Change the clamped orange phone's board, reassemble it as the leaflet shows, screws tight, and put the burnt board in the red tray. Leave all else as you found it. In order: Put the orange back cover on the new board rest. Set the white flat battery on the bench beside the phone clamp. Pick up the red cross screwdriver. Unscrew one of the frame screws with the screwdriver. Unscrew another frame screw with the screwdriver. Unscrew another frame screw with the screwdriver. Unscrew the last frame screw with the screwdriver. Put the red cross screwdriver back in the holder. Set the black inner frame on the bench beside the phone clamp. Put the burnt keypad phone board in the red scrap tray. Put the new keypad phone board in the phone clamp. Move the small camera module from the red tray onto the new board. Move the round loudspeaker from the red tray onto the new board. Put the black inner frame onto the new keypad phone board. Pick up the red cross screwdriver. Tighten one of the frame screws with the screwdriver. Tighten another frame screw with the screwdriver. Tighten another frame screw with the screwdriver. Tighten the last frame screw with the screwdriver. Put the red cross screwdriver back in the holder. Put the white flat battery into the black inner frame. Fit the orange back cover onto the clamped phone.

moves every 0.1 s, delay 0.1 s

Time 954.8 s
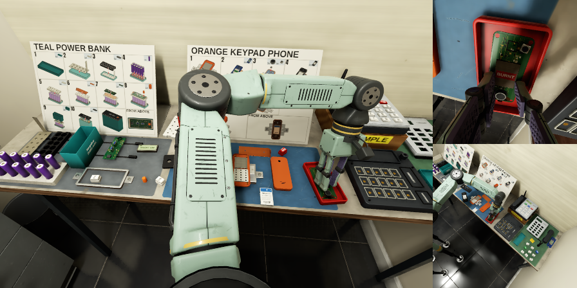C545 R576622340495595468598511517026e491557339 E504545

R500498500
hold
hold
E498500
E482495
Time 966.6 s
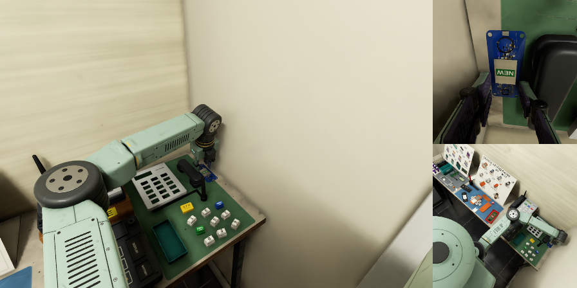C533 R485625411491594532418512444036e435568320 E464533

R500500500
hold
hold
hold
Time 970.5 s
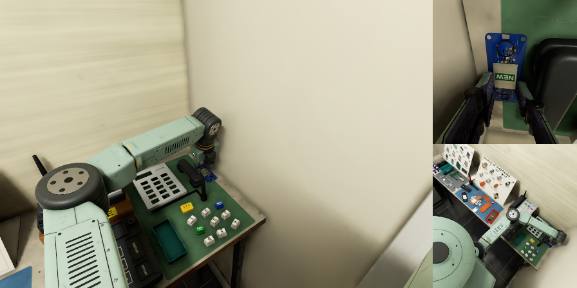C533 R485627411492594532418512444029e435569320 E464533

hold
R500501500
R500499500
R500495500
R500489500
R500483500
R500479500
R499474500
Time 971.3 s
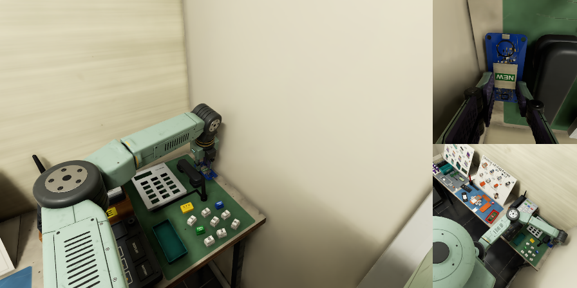C533 R485622411492594532418512444029e436566320 E464533

R499470498
R498465496
R498462493
R498462486
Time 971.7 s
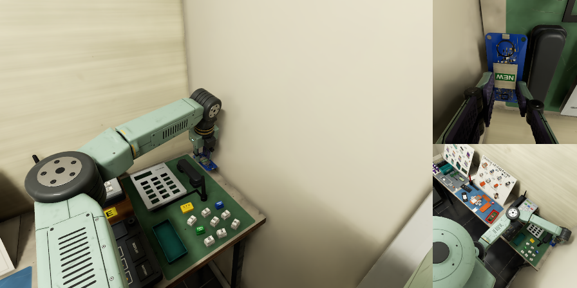C533 R485611410492594532418512444029e436561319 E464533

R498467478
R498473469
R498478462
R497486457
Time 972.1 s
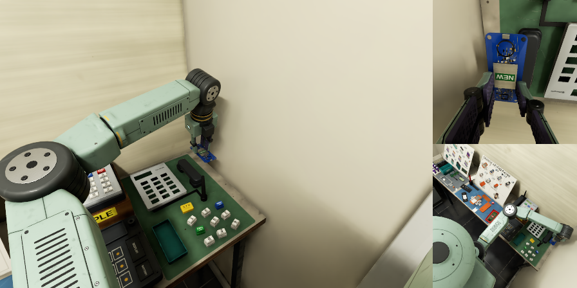C533 R484595400492594533418513444029e430551310 E464533

R495493453
R494499451
R493501450
R493502451e477502471
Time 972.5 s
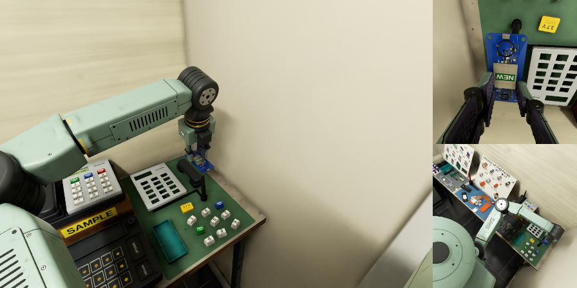C533 R482592380492594533418513444029e419549298 E464533

R493502454
R495503463
R497502476
R499501488
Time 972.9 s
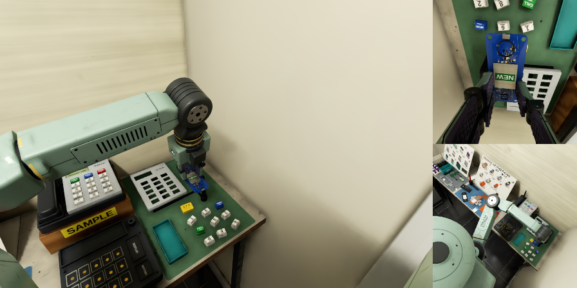C533 R479593364492594533418513444029e413549290 E464533

hold
hold
hold
B500501500
B500503500
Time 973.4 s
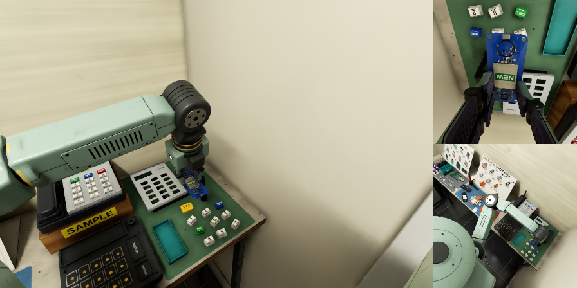C533 R479593361492594532418512444028e412549288 E464533

B499507500
B499512500
B499516500
B498520500
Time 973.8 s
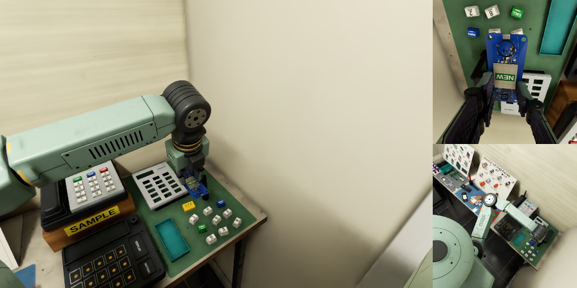C533 R479593361492594532418512444028e412549288 E464533

B498523501
B497526501
B497529500
B497532500
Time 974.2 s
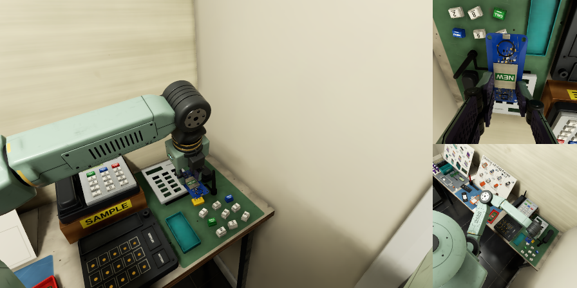C533 R479593361492594532418512444028e412549288 E464533

B497535500
B497538501
B496540501
B496542501
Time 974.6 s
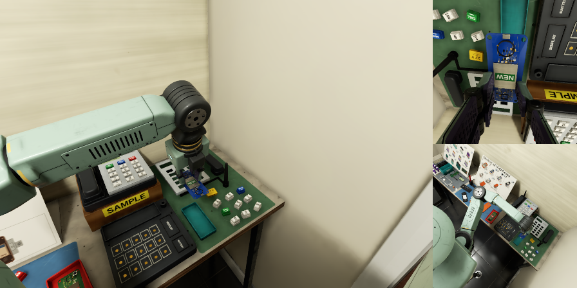C533 R479593361492594532418512444028e411549286 E464533

B496543500
B496545500
B496545501
B496546501
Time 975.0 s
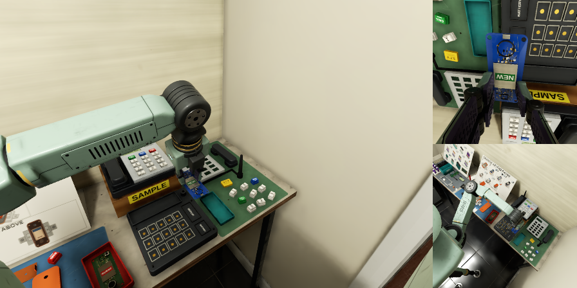C533 R479593361492594532418512444028e411549286 E464533

B496547501
B496546500
B495546500
B495545501
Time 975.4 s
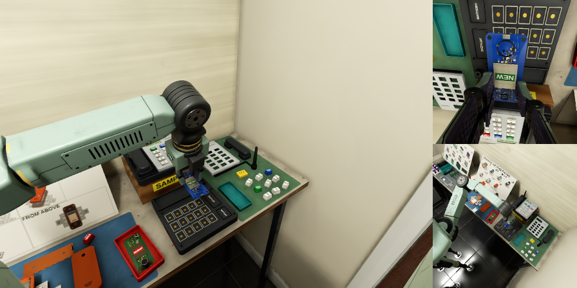C533 R479593361492594532418512444029e412549288 E464533

R500500500 B496545501
B497542501
B497541500
B496538500
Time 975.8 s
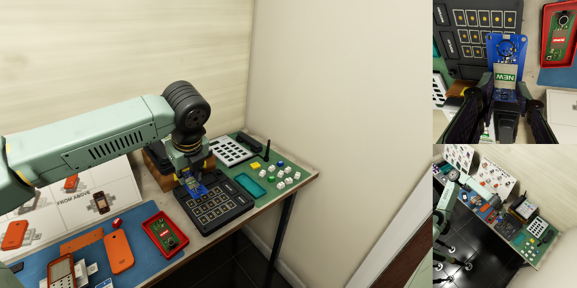C533 R479593361492594532418512444029e411549286 E464533

B496535500
B497533501
B498530501
B498527501
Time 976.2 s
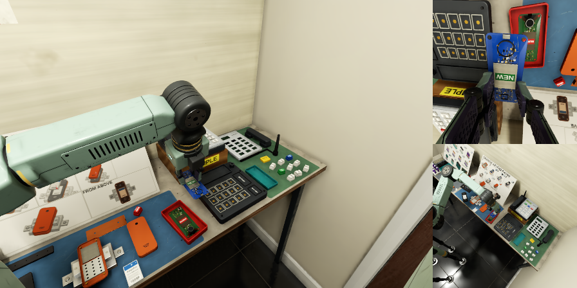C533 R479593361492594532418512444028e412549288 E464533

B498523500
B498519500
B498516500
B499512500
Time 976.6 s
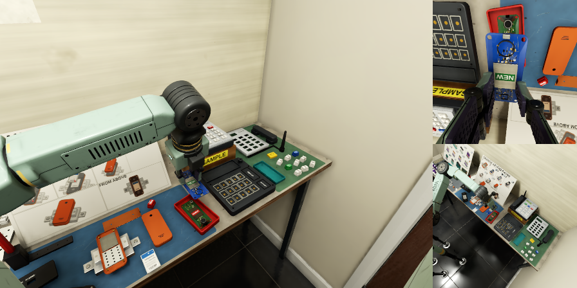C533 R479593361492594532418512444028e412549288 E464533

B499508500
B500504500
hold
hold
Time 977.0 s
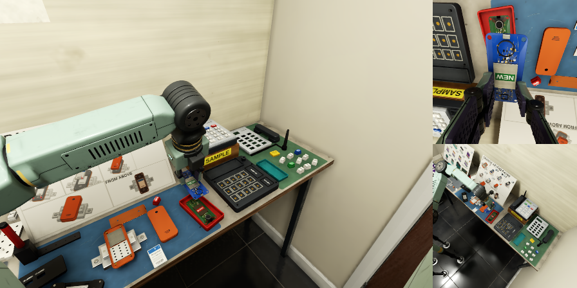C533 R479593361492594532418512444028e412549288 E464533

hold
hold
hold
E510503
E535510
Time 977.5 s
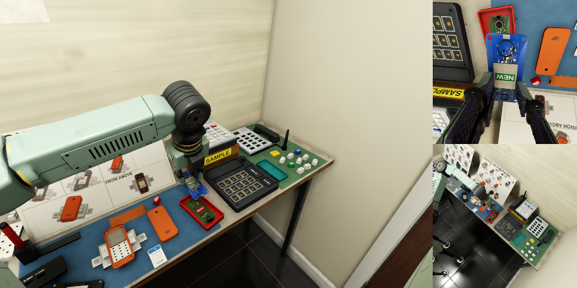C533 R479593361492594532418512444028e412549288 E464533

E569521
E600530
E618536
E616536
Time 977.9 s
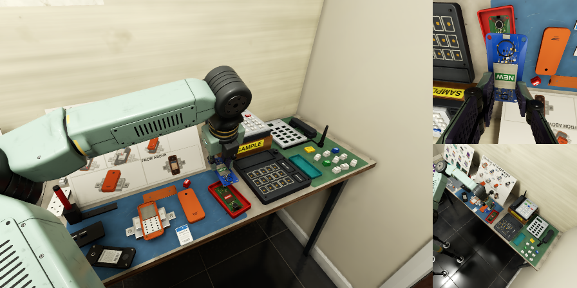C538 R516592362501594533406512469029e432548310 E481538

E594529
E560519
hold
hold
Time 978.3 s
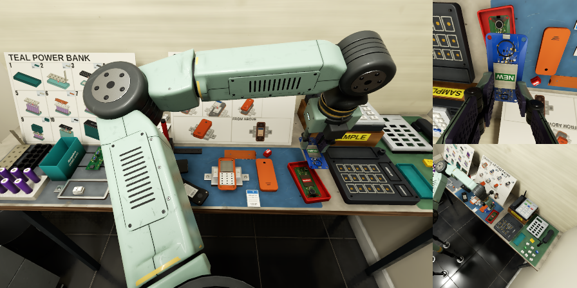C544 R561590347513594530401512505029e464546329 E501544

hold
hold
hold
hold
R494502501
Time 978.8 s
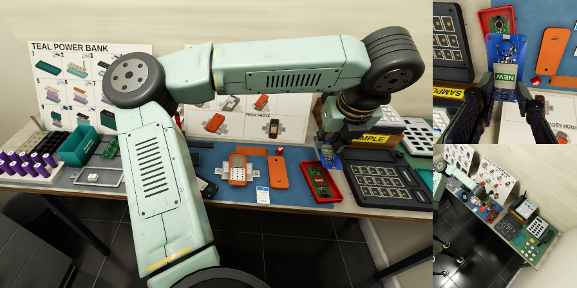C545 R566590345514594530401512509029e467546331 E504545

R486505502
R474509505
R464513507
R457516508
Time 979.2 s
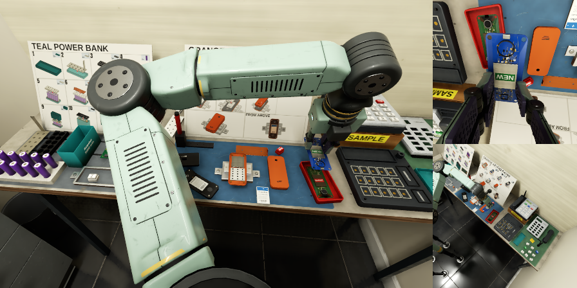C545 R558592346514594530401512509029e462548329 E504545

R455516507
R453517508
R452517508500499501500
R455517508e464521474
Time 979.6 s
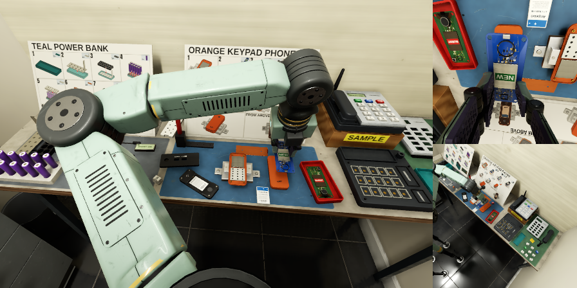C545 R536600350515594530401513509029e439557318 E504545

R457517508e468523474
R460518507
R463519505
R471518504
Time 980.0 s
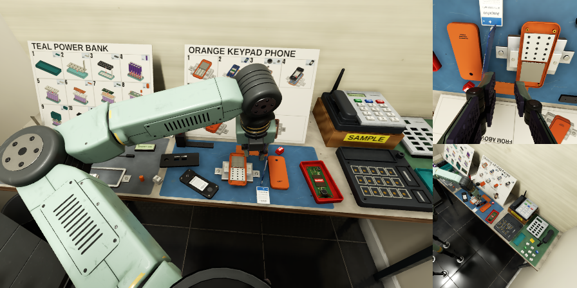C545 R520608353514594530401512508025e427567307 E504545

R484511502
hold
hold
R500500500500500500500
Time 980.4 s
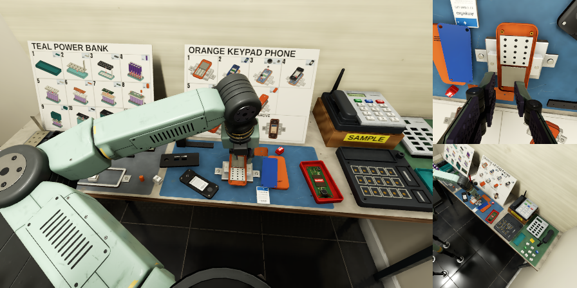C545 R515610354514594530401512508025e424569303 E504545

hold
hold
hold
hold
hold
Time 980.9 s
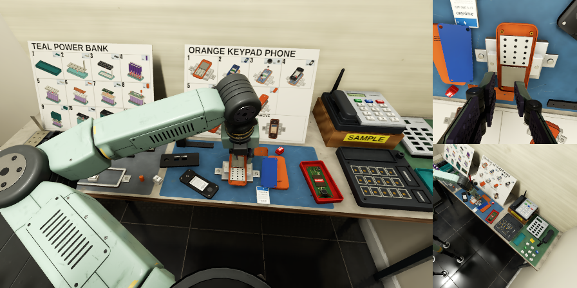C545 R515610354514594530401512508025e424569303 E504545

hold
hold
hold
hold
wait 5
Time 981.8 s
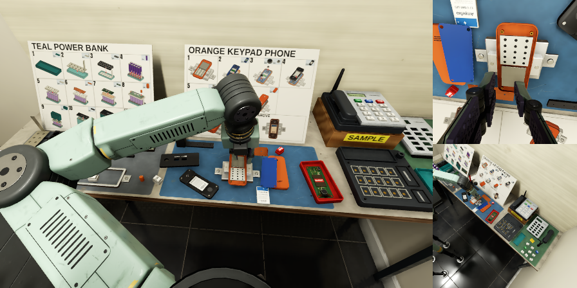C545 R515610354514594530401512508025e424569303 E504545

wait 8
R500500500500501500540
R501499500498504501540
R503498499495508502540
R506497498492515504540
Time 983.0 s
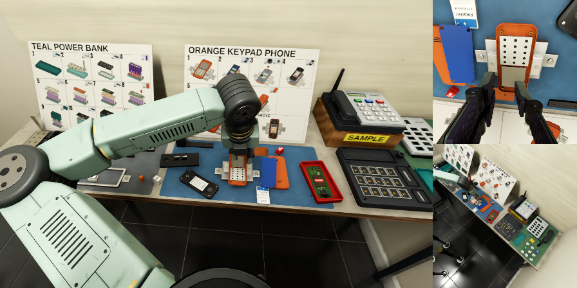C545 R516610354514595528401511512032e425569305 E504545

R508496498489522506540
R508495498487525508540
R508495497487526509540
R509495497487527511540
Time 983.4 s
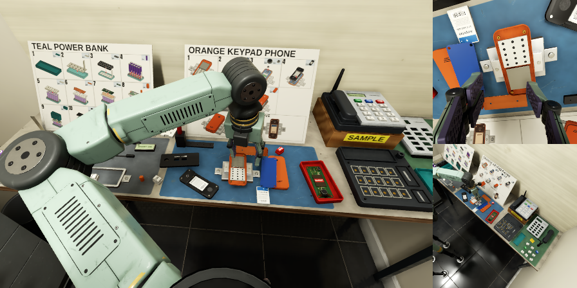C545 R518609353512599511407507536062e430566311 E504545

R509495497489528512540e531475524
R509496498490528513538e533463519
R510496498491528513500e536463517
R513499498492531514500e541477521
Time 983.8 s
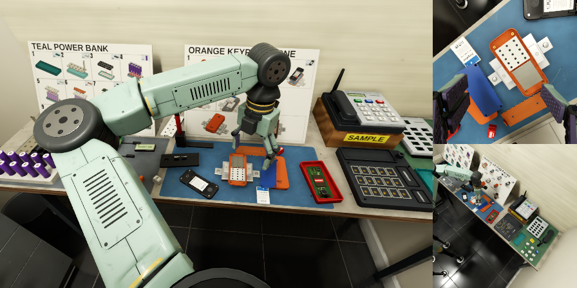C545 R522607352495600492428502569098e442557320 E504545

R516502498493534515500e544486523
R519504498494535515500e547481519
R520505498496536515500e548481515
R520506497497536516500
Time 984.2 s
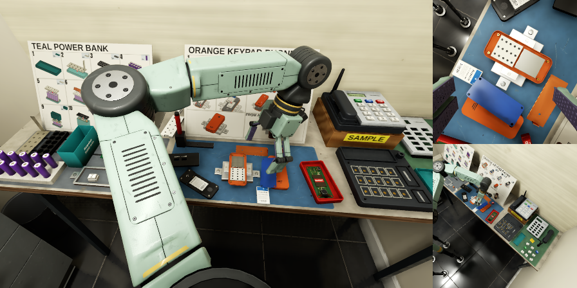C545 R529607351466594491475500597118e466546330 E504545

R519507498499533516500
R517510499501525515500
R514514499502516513500
R512519498503508512500e536498506
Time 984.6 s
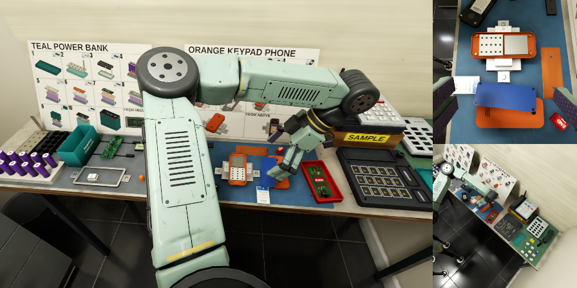C545 R536610350448585507514500599118e479545334 E504545

R509520498503502511500e535494503
R506515499503500508500e526496501
R504510499502500505500
hold
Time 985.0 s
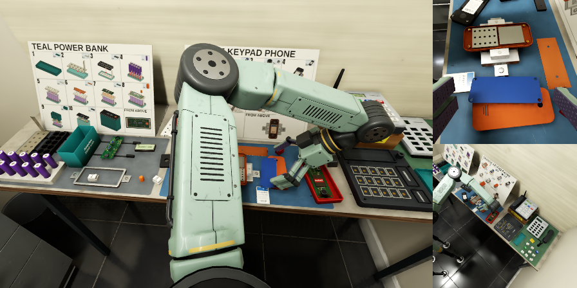C545 R540618349436575514521499598118e493544336 E504545

hold
hold
hold
hold
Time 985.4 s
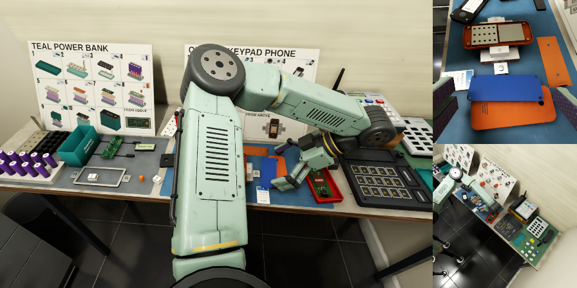C545 R540619349435574515521499598118e495545336 E504545

R500501500
R499502500
R498503500
R498504501
R498504501
R498504501
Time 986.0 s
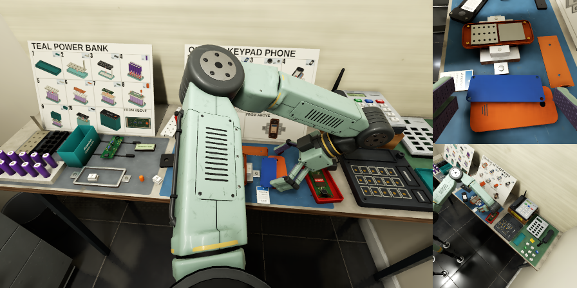C545 R540620349435574515521499598118e494545336 E504545

R498505500
R497505500
R497504501
R497504501
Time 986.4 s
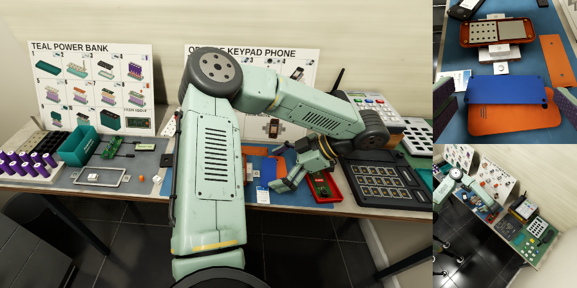C545 R539622349435574515521499598118e493546336 E504545

R498504500
R497504500
R497503501
R498503501
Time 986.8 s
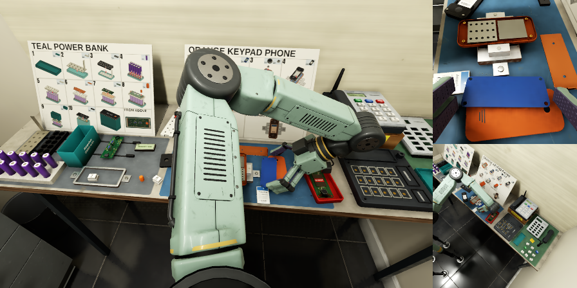C545 R538623350435574515521499598118e493547336 E504545

hold
hold
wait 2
R500500500500500500489
hold
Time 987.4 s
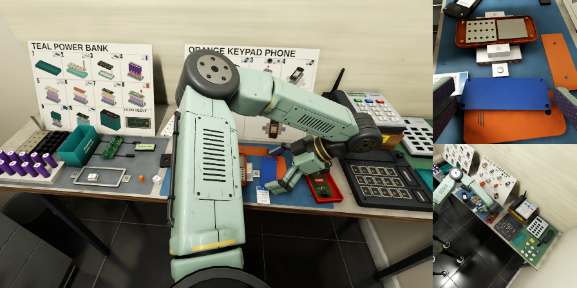C545 R537624350435574515521499598118e493547336 E504545

hold
hold
hold
hold
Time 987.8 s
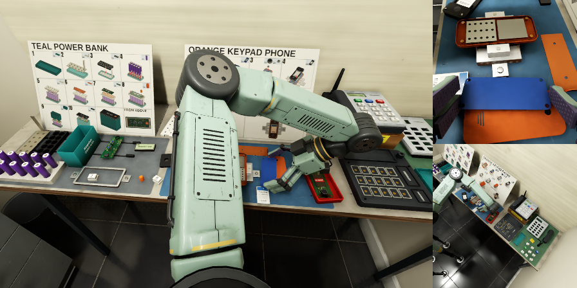C545 R537624350435574515521498598109e493547337 E504545

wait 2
R500499500
R500497500
R500494500499499498500
R501493500499498496500
R503492500498496492500
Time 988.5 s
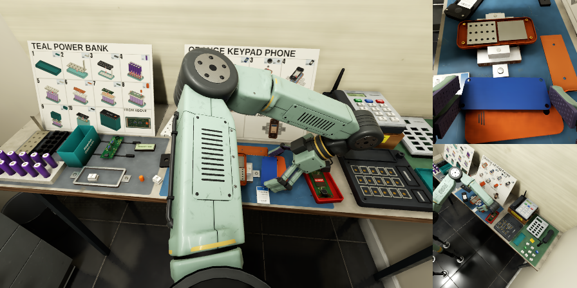C545 R537622350436576514520499598109e492546336 E504545

R505492500497495489500
R505493500497494486500
R505494500497494484500
R504496500497496483500
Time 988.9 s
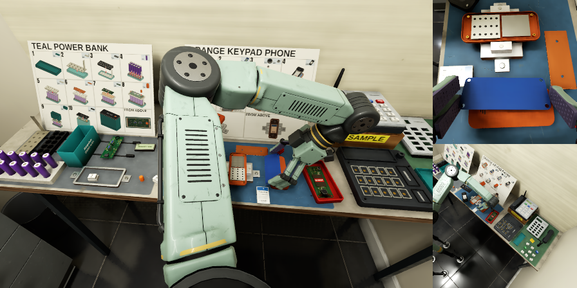C545 R539619350449586507513500599109e485545335 E504545

R503497499497498484500
R503497499498499484500
R503497500498500483500
R502498500498500483500
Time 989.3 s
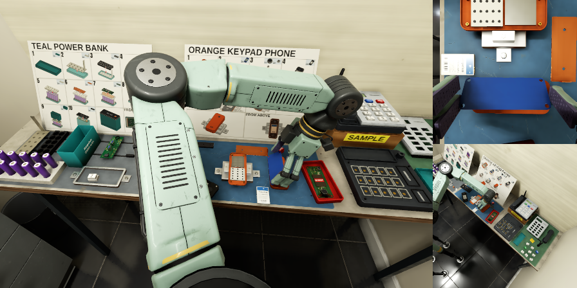C545 R541618350470595502510501600109e472547333 E504545

R501498500498500483500
R502498500499500483500
R502498500499500484500
R501499500499500484500
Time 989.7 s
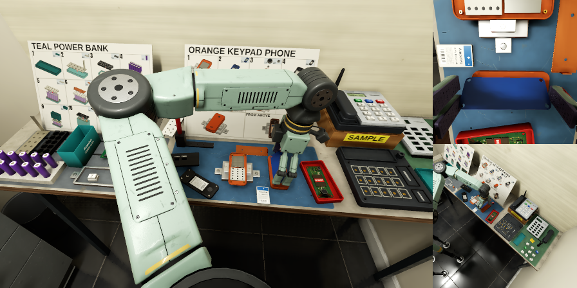C545 R542617350494600500510501599109e459552329 E504545

R501499500498500484500
R501499500498500483500
R502499500498500483500
R501500500499500483500
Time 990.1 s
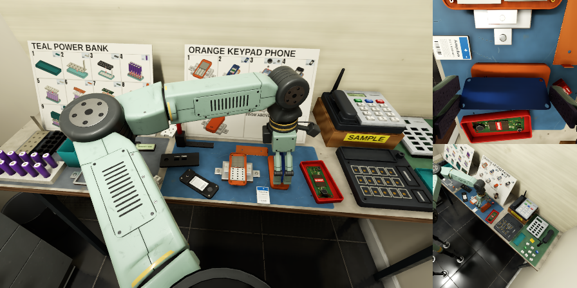C545 R542616350518598497511501599109e447560324 E504545

R501500500499500483500
R501500500498500483500
R502501500498500483500
R501502500498500483500
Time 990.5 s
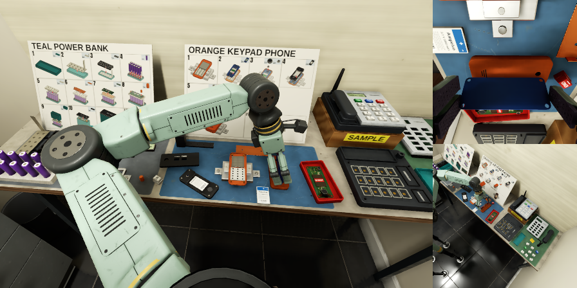C545 R543616350541591495511501599109e437572318 E504545

R501502500499500483500
R501501500499500484500
R502502500499500483500
R501503500498500483500
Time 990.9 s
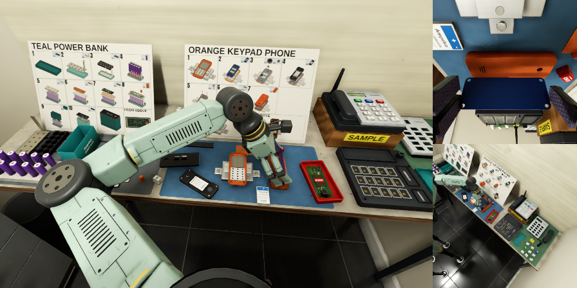C545 R543617350561579494511500599109e430587311 E504545

R500505500498500484500
R500505500499500485500
R501504500499500485500
R500504500499500489500
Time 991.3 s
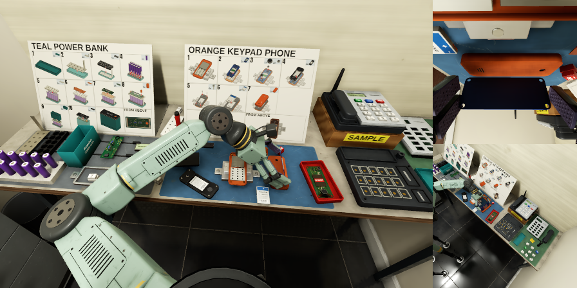C545 R544619349578562492511500599109e427603302 E504545

R500503500499500493500
R500501500499500496500
hold
hold
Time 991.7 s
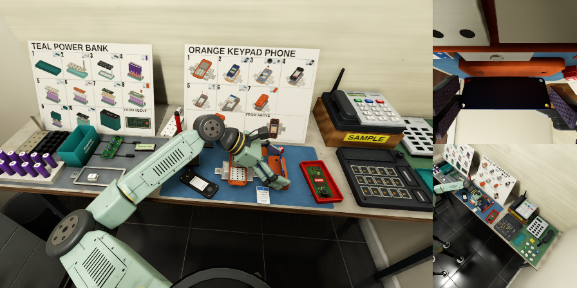C545 R544620350584554491511500599109e428612297 E504545

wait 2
R500501499
R500502499
R499503500501500501500
R497503500501500502500
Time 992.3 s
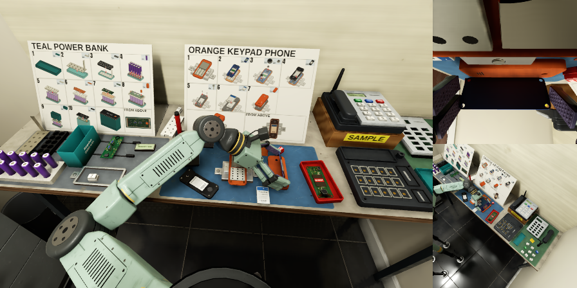C545 R544620349583555491511500599109e427612297 E504545

R496503500500500504500
R496503500500500505500
R497503500501500506500
R497503500501500506500
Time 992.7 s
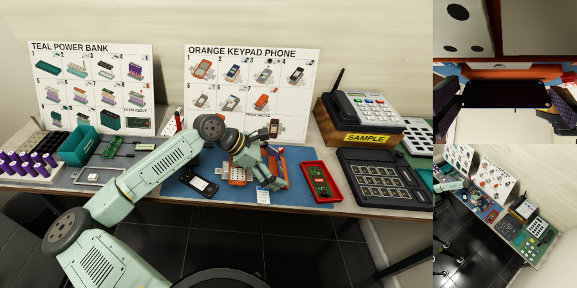C545 R542621350580559492511500599110e427610298 E504545

R496504501501500507500
R496505501501500509500
R497504501501500509497
R498503500500500508500
